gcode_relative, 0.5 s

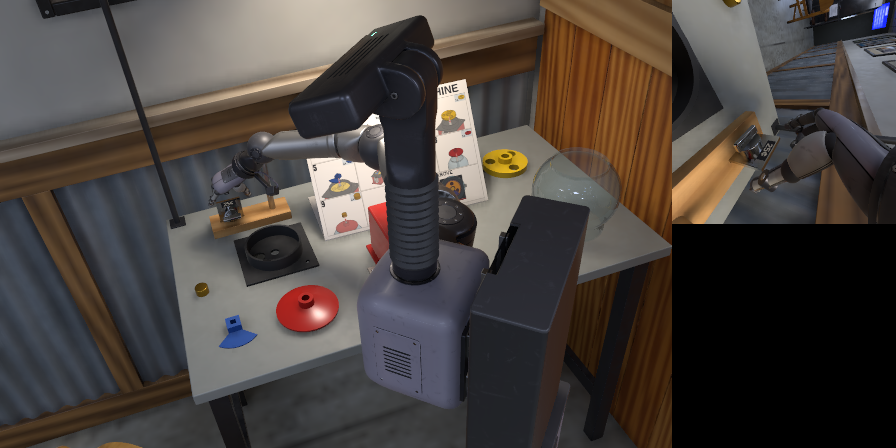R 681 -342 859, 36 -36 -86, 71 71 0, 56, tips 13 -7 104, 13 86 105, 5 37 63, -9 34 56. Base. Camera -208 586 1715, 43 -66 -61, -88 -46 -11

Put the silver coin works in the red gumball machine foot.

G91 G1 X-1.0 Y1.7 Z-37.9 A0.0 B0.0 C0.0 S40.3
M100 (thumb) 0.1 10.0 0.1
M100 (index) 0.1 -11.4 0.2
